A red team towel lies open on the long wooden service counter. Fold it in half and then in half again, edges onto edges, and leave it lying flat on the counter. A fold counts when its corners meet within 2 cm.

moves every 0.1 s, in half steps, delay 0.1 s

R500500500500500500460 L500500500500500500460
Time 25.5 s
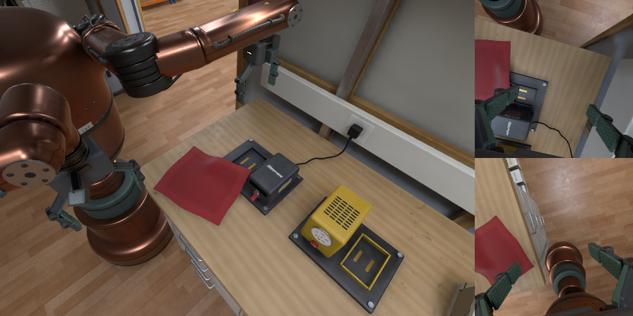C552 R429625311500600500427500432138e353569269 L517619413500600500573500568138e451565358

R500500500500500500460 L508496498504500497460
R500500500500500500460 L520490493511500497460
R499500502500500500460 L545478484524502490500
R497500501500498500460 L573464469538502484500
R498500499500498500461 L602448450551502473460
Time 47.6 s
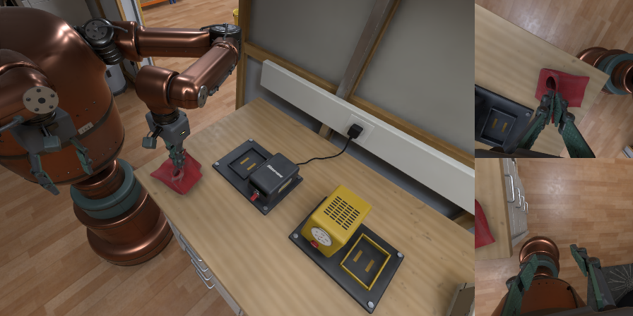C552 R395628332490598486446483418075e353565270 L455643359499600501418499557004e491590436

L434556542
L449554531
L460550524499500502500
L473538517
L483526511
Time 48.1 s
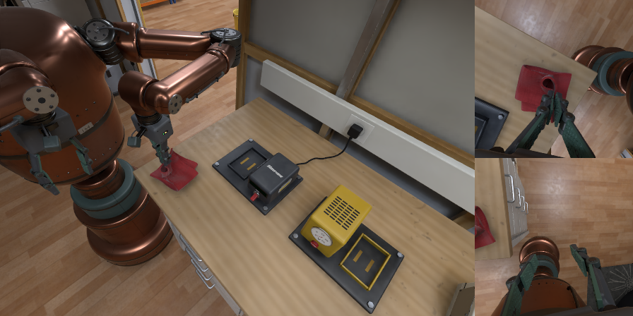C552 R395628332490598486446483418075e353565270 L441654367500600500417500556004e491596438

hold
L496506503
hold
hold
hold
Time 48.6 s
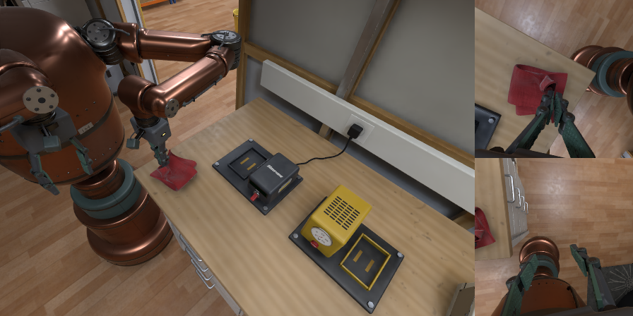C552 R395628332490598486446483418075e353565270 L440656368500600500417500556004e491597438

L505492496
L514482491
L527466483
L540452476
L551446469
L555446466
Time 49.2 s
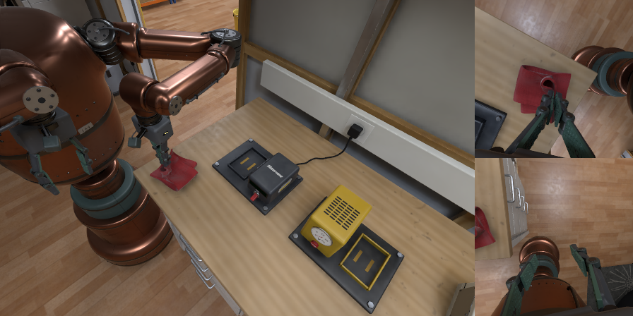C552 R395628332490598486446483418075e353565270 L443653366500600500417500556004e491595438

L549458468
L539470474
L511494492
L485516508
L465536522
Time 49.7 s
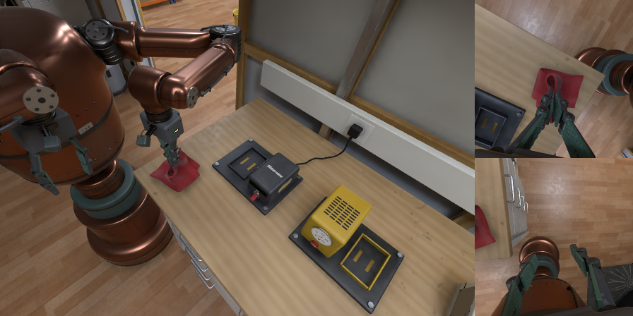C552 R395628332490598486446483418075e353565270 L452645361499600500417499556004e491591437

L459546526
L462550525
L468546521
L476538514
L483526511
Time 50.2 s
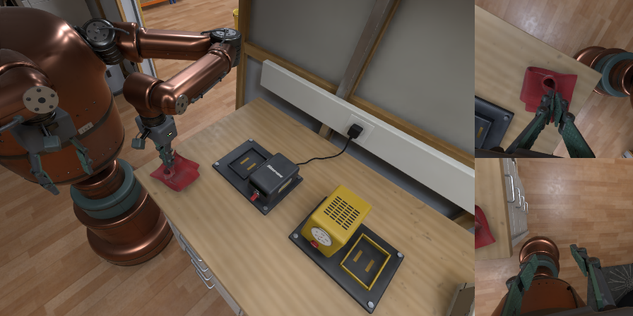C552 R395628332490598486446483418075e353565270 L445653365500600500417500556004e491595438

hold
L496506503
hold
hold
hold
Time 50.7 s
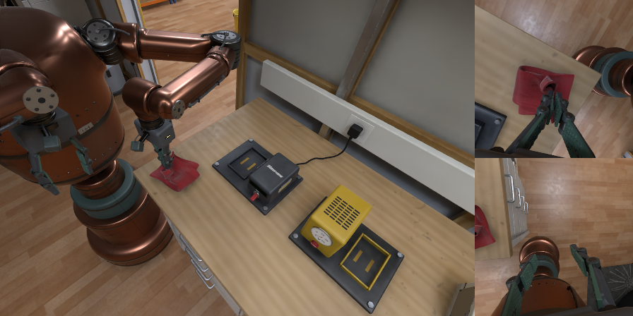C552 R395628332490598486446483418075e353565270 L443656366500600500417500556004e491597439

L494500503500500500516
L489500508500500500530
L483500511
L482500513500500500537
L479500514
L482498513500500500539
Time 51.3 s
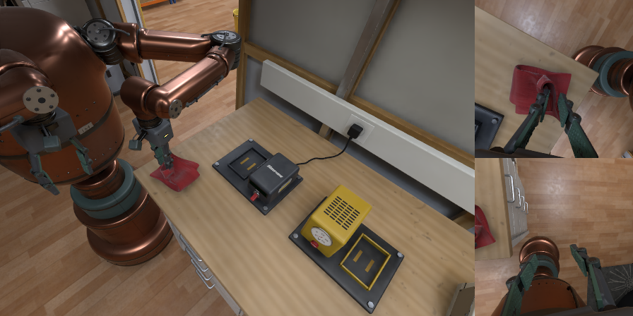C552 R395628332490598486446483418075e353565270 L441656367500600500417500557026e491597439

L485492510e499490497
L490482506
L494464503
L496448503500500500513
L505438496
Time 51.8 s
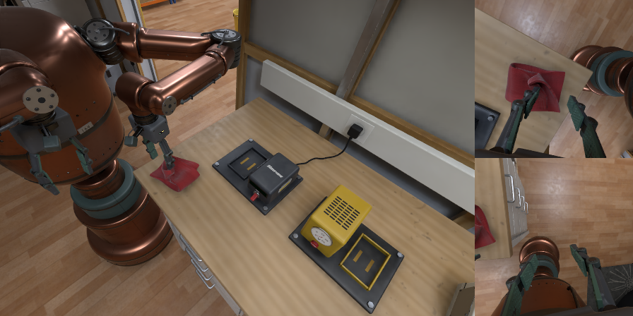C552 R395628332490598486446483418075e353565270 L439654369500600500417500556066e491594438

L517436486
L538442468
L562450449
L582458433
L594462423
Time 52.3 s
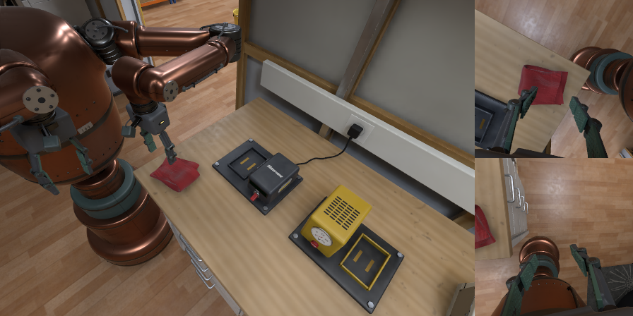C552 R395628332490598486446483418075e353565270 L443643366500600500417500557075e491590437

L596466423
L593468425
L576474439
L557480454
L533488472
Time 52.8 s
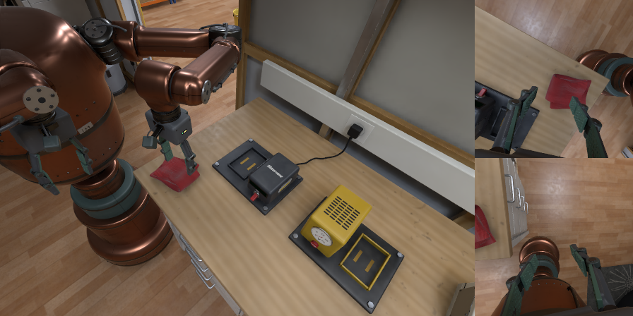C552 R395628332490598485446483418075e353565270 L461636351499600500417499556075e491588431

L517494486
hold
hold
hold
hold
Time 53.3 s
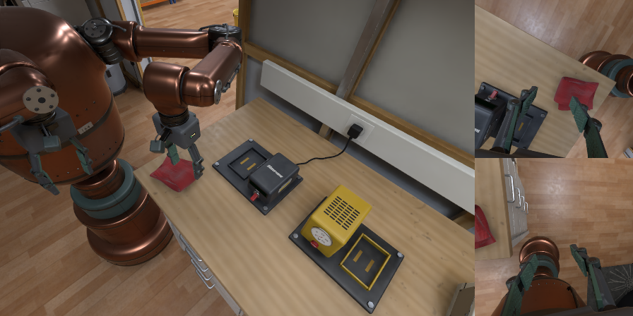C552 R395628332490598486446483418075e353565270 L465635348500600500418500557075e491588428

L507510504500500500460
L516522509500500500460
L530542516500500500460
L539554521500500500460
L545564526500500500460
L545568526500500500460
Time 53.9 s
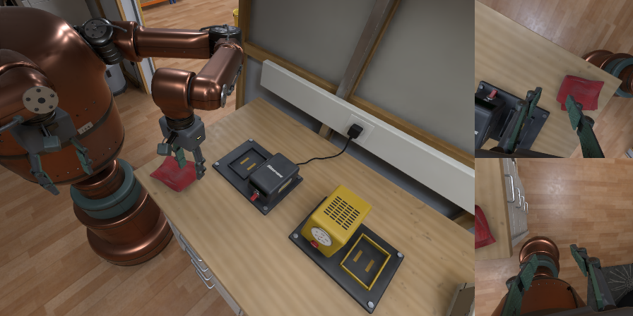C552 R395628332490598486446483418075e353565270 L469641350500600500418500557048e491591433

L535572523500500500460
L524574520500500500465
L509574514
L497572510
L485558510
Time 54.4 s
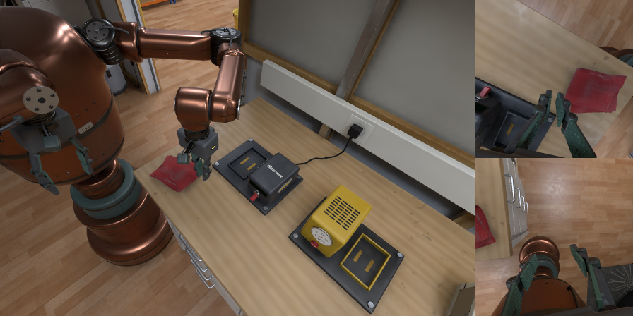C552 R395628332490598486446483418075e353565270 L475654354499600500417500556007e491595439

L479542514
L474524518
L471512521
L468504521
L469500520
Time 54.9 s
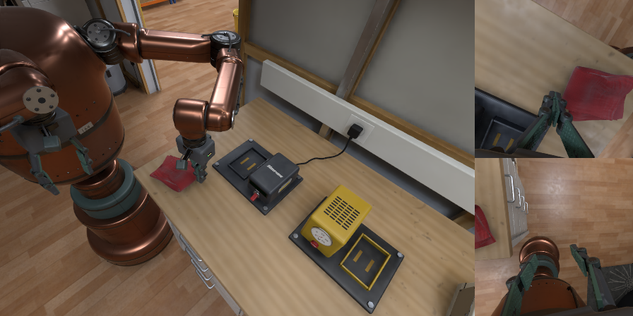C552 R395628332490598486446483418075e353565270 L471662357500600500418500557000e490598442

L475492516
L482484513
L488474509
L489470508
L484472509
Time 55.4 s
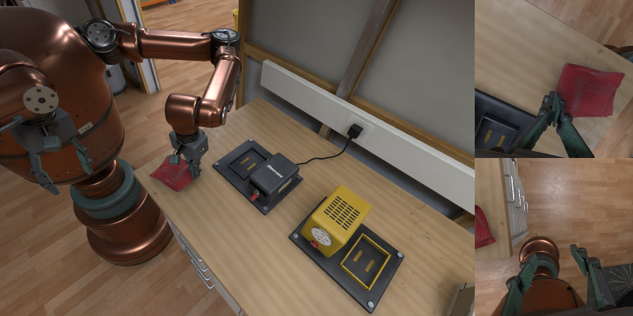C552 R395628332490598486446483418075e353565270 L467661359500600500418500557000e490597443

L479478514
L473486517
L471492521
L468496521
L467500523e499490511
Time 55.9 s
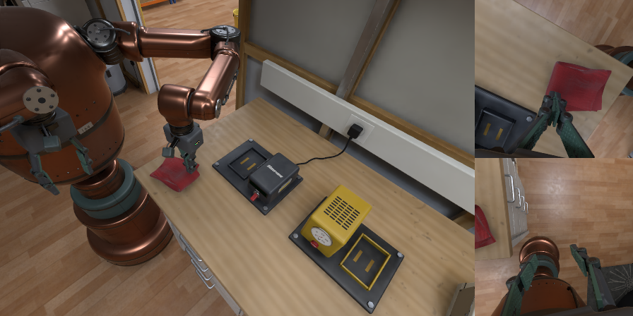C552 R395628332490598486446483418075e353565270 L463656362500600500418500557000e490595445

L467502523
L468504521
L466504520
L468504521
L468500521
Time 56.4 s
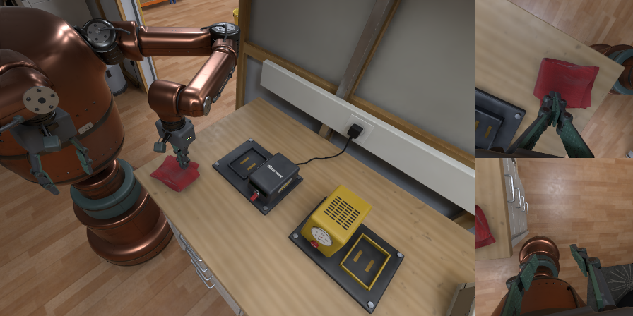C552 R395628332490598486446483418075e353565270 L456657367500600500418500557000e490594447

L472494519
L479476514
L485454506
L496426495
L500406487
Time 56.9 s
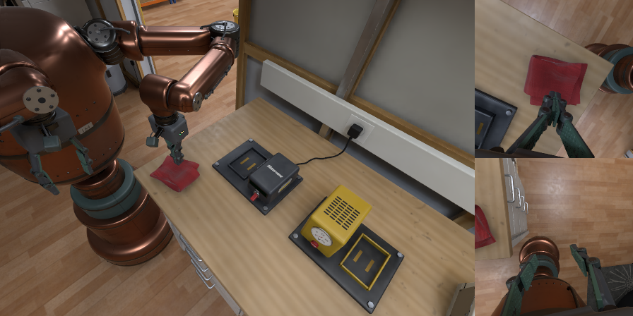C552 R395628332490598486446483418075e353565270 L452655369500600500418500557000e490593448

L505406482
L507420483
L504448488
hold
hold
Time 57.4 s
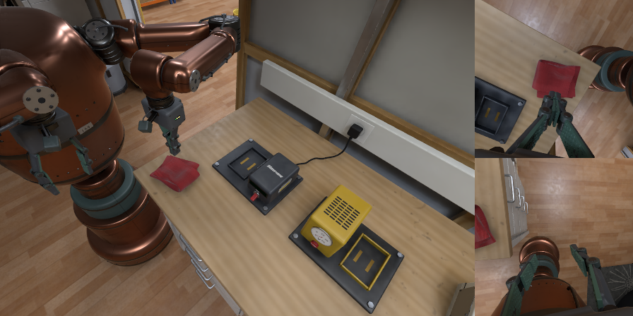C552 R395628332490598486446483418075e353565270 L453639367500600500418500557000e490587444

hold
hold
L495508504501500498532
L490520510
L481538522
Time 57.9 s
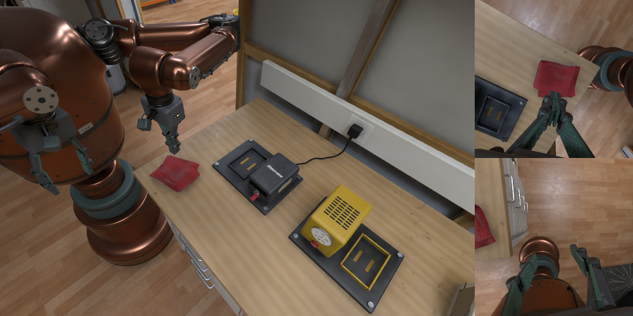C552 R395628332490598486446483418075e353565270 L453638367500600500418500557003e491586444

L475554530498500499500
L469564536
L466570538498500499500
L469566533
L477562526
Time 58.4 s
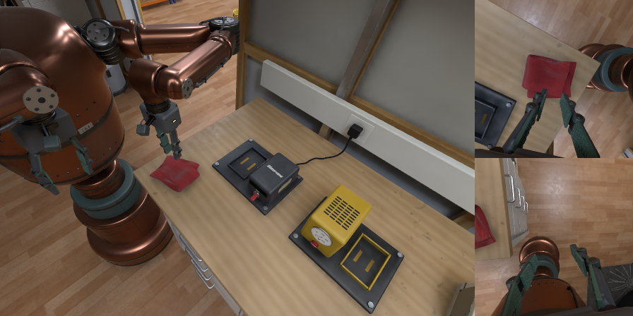C552 R395628332490598486446483418075e353565270 L447650373501600499418501557032e490591448

L485556515498500499500
L493548508
L496538503
L499528502
hold
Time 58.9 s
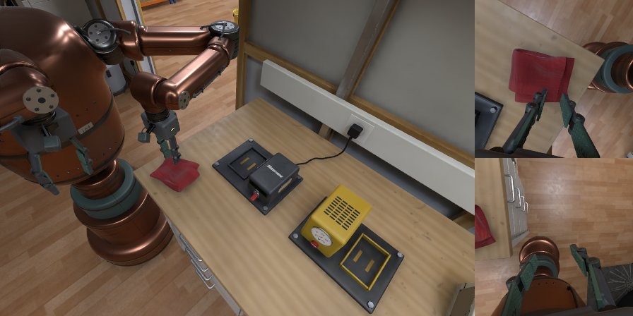C552 R395628332490598486446483418075e353565270 L445659375501600499418502557032e489595450

L500508500
hold
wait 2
L501500498500500500493
L505500496500500500490
L507502495500500500490
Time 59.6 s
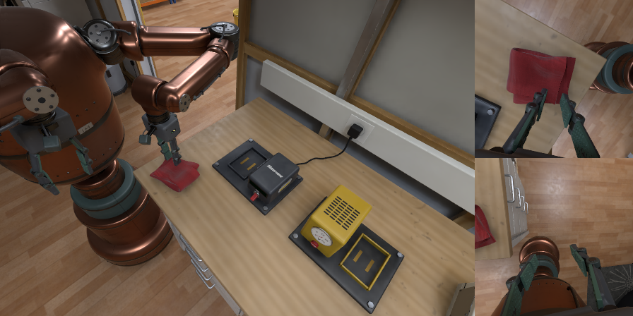C552 R395628332490598486446483418075e353565270 L446660375501600499418502557030e489595450

L507500495500500500473
L507500495
L507500495
L508500493
L508500493
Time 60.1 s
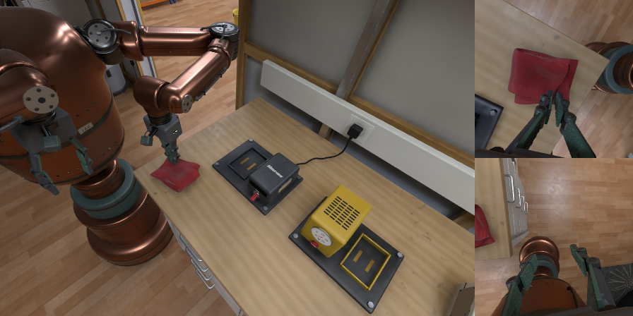C552 R395628332490598486446483418075e353565270 L447660374501600499418502557005e489596450

hold
L503500499
L499494502
L498488504
L497488505
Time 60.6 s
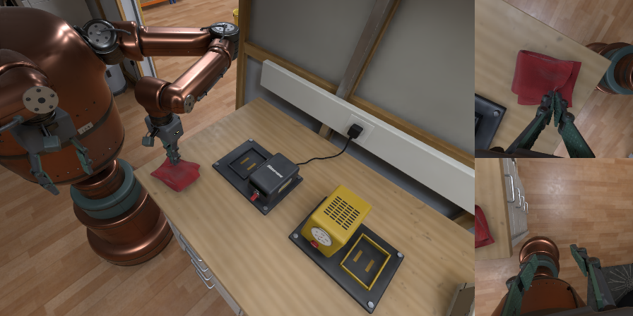C552 R395628332490598486446483418075e353565270 L448660373501600498418502556002e490595450

hold
hold
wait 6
L496498500
L490496501
L485492503
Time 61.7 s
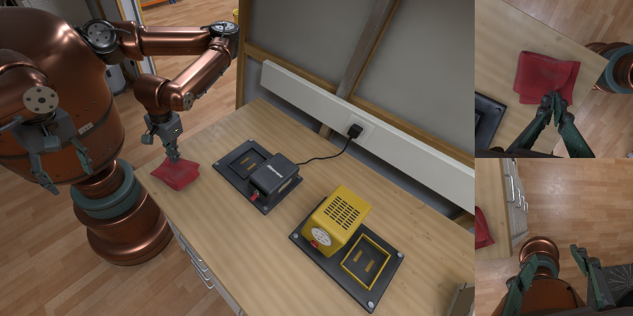C552 R395628332490598486446483418075e353565270 L448659374501600499417502556002e490595450

L478490506
L476492507
L475496509
L475500509
L477504508
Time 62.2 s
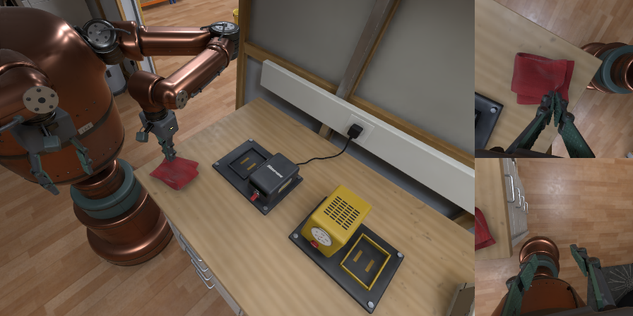C552 R395628332490598486446483418075e353565270 L444657375502600499418502557002e490595449

L480506507e501498494
L484506505
L489504503
hold
hold
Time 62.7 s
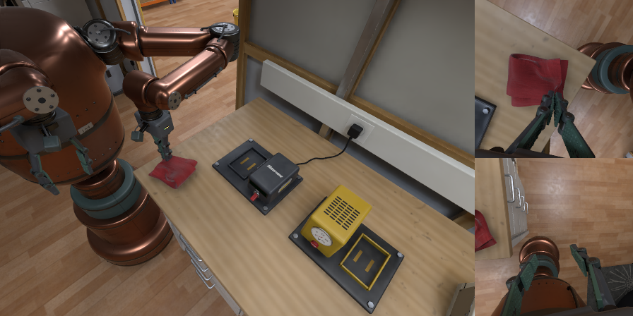C552 R395628332490598486446483418075e353565270 L441658376501600499417502556002e490595448

hold
L496500500500496500500
L494500499500492500500
L489500499500488500500
L488498498500486500500
L486498497500486500500
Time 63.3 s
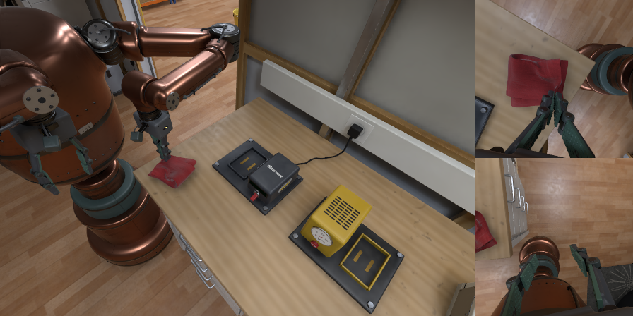C552 R395628332490598486446483418075e353565270 L439658376501600499415502553002e490595446

L486498497500488500500
L490500497
hold
hold
hold
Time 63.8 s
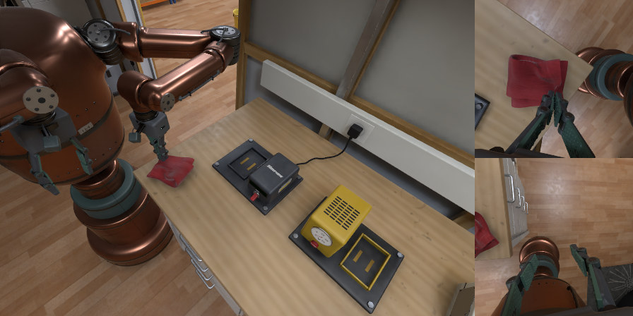C552 R395628332490598486446483418075e353565270 L438658375501600499412502548002e490596444

R512502499504502502460
R530504500509506505460
R561510501517510511460
R590514501524516518460
R620522501532520524460
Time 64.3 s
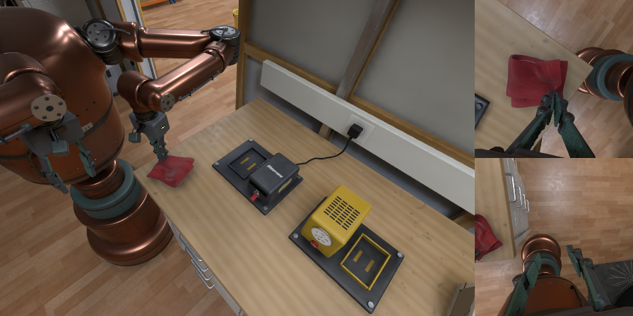C552 R402629332485599493444486419050e356569270 L438658375501600499412502548002e490596444

R642526502539524528460e577556542
R652530509543524530460e587542558
R653532519544526528467e599544574
R649532540540524526500e604548593
R641534558538524523500
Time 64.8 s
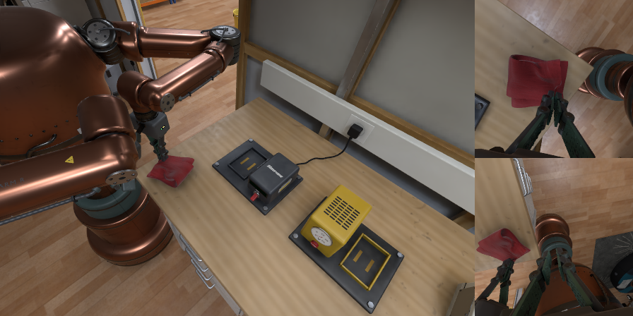C552 R430634334466591523433494426005e373579282 L438658375501600499412502548002e490596444

R634534577534520521500
R622534589532520520500
R605536596527516517500e593552655
R586536597522514514500e580546659
R567538600516510509500e562540650
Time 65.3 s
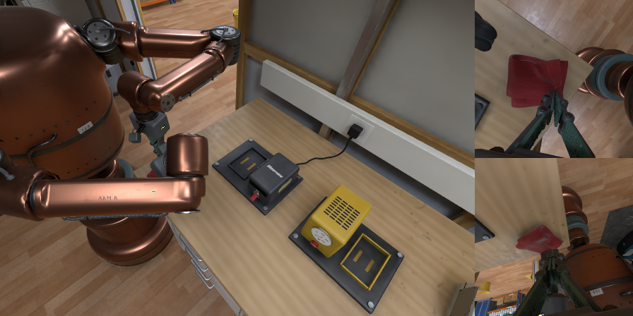C552 R451640348458579545425499434000e391589303 L438658375501600499412502548002e490596444

R548540605511508506500e544540633
R528548608
R513556602
R501560587
R493562567
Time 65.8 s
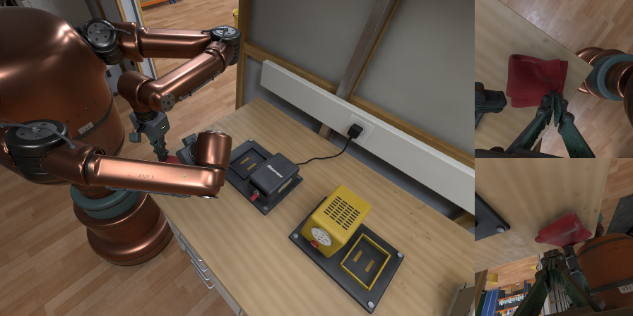C552 R459650369457574552423499437000e400598329 L438658376501600499412502548002e490596444

R489560549
R490554531
R490546519
R493534510
R495524504
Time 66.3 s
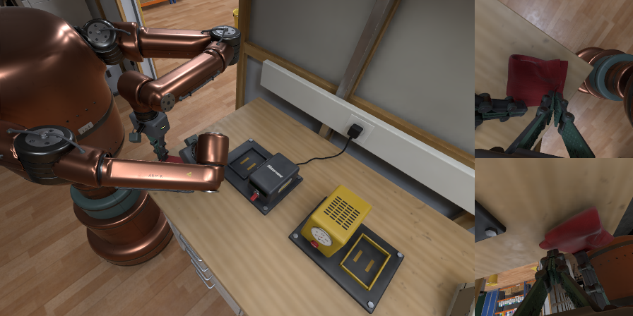C552 R457660376457574552423500437000e399602329 L438658375501600499412502548002e490596444

R497516501
R499510502
hold
hold
hold
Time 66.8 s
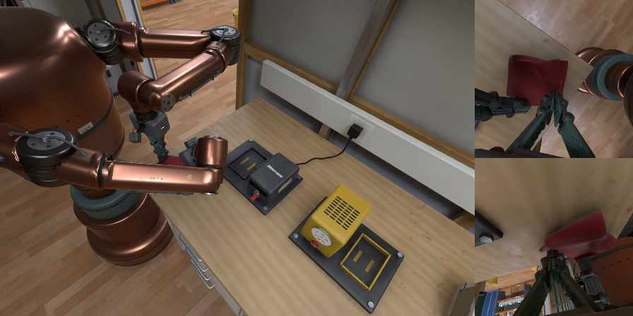C552 R457662377458574552423500437000e399604329 L438658375501600499412502548002e490596444

hold
R498502499
R498504499
hold
R500502500
R502500501
R504502500
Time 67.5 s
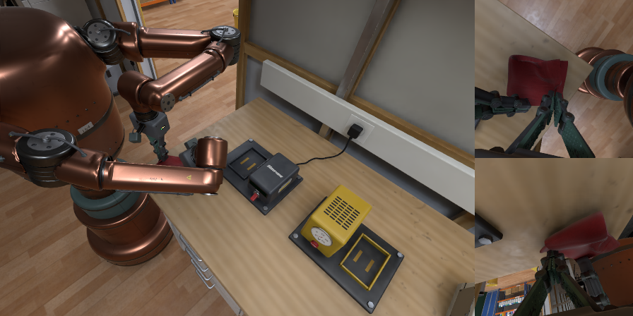C552 R457663376458574552422500437000e399604329 L438658375501600499412502548002e490596444

R508502498
R511502497
R514500496
R514502496
R510500499
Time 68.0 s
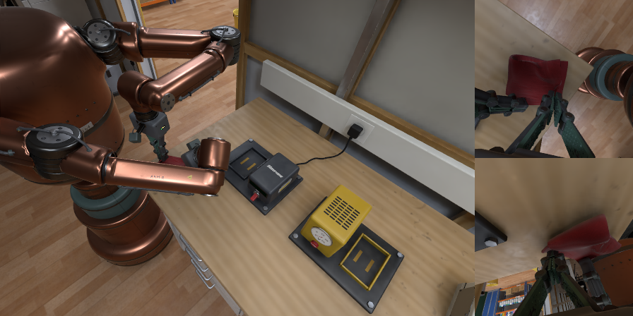C552 R459663376458574552422500437000e400605334 L438658375501600499412502548002e490596444

hold
hold
hold
hold
hold
R501502498498502499500e499494472
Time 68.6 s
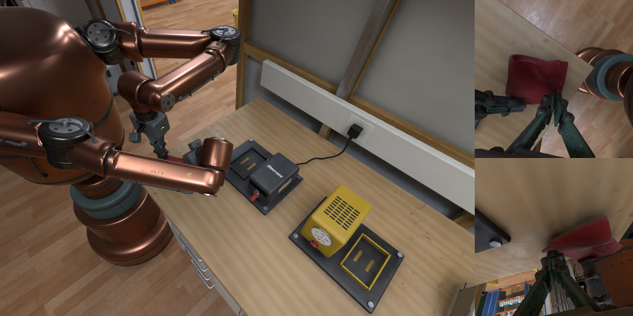C552 R460663376458575552422500437000e401607343 L438658375501600499412502548002e490596444

R500504500e495480443
R498504499497504496500e497480426
R498506499497504496500e494480435
L496500503
L494500503
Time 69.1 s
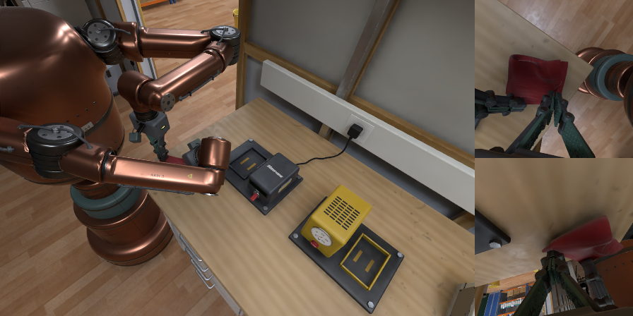C552 R460664376460576551421500438000e400604334 L438658375501600499412502548002e490596444

R500502500500502500500 L493500505
L492500507
L492500507
L492500507
hold
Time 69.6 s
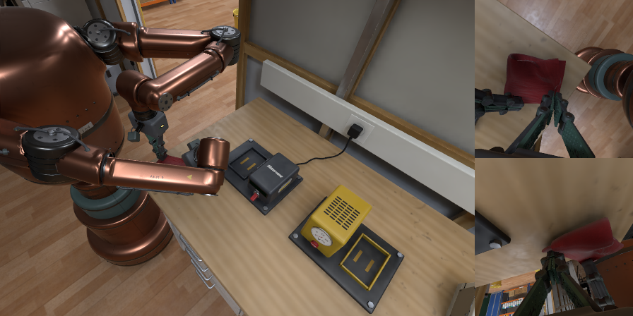C552 R460664376460576552421500439000e400604332 L436658377501600499412502548002e490596444

hold
hold
L498498499
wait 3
L500504500
L500508500
L500510500
